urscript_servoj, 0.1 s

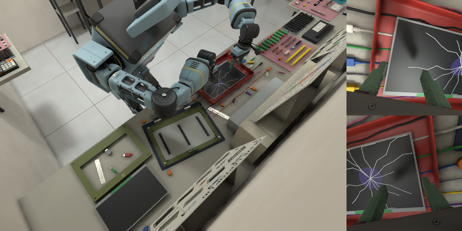R joints 121 3 -92 97 85 -79 112, 427 104 45, 5 16 -99, -28 -94 -17, 60. L joints 132 62 -105 106 102 -78 24, 490 314 46, -5 -17 -98, -28 -94 18, 60. Torso joints 334. Base. Camera 709 -565 907, -32 40 -86, 82 57 -4
servoj([2.1205, 0.0501, -1.6078, 1.6990, 1.4915, -1.3761, 1.9470]) # right
rq_move(117) # right
servoj([2.3055, 1.0838, -1.8398, 1.8415, 1.7831, -1.3656, 0.4247]) # left
rq_move(116) # left
set_torso([0.334])
set_base([0.000, 0.000, 0.0000])

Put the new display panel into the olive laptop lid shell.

servoj([2.1566, 0.0496, -1.5735, 1.6977, 1.5320, -1.4073, 1.9426]) # right
servoj([2.3616, 1.0839, -1.8402, 1.8400, 1.8206, -1.4074, 0.4258]) # left
set_base([0.000, 0.000, -0.0004])
